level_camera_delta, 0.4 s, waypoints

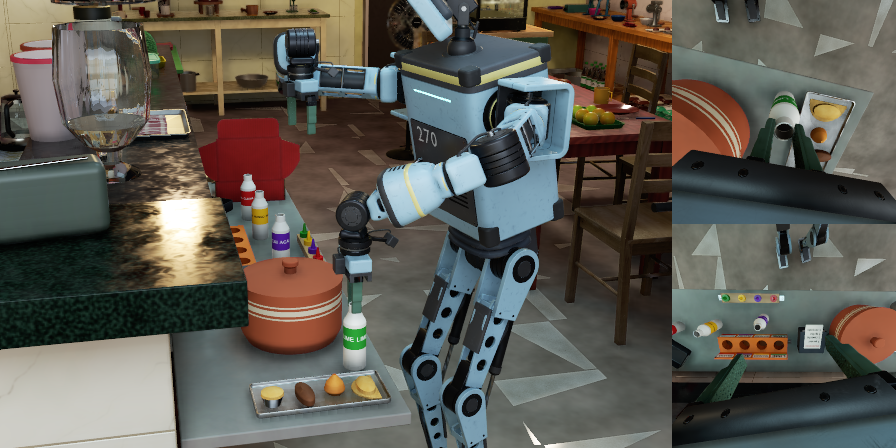R -88 497 2197, 0 100 -1, 44 -1 -90, 110. L 39 770 1689, 0 100 0, 20 0 -98, 25. Base. Camera 917, 0 33 94, 100 0 0

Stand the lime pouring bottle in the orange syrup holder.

R500500500 L530455505500500500497 B500500500
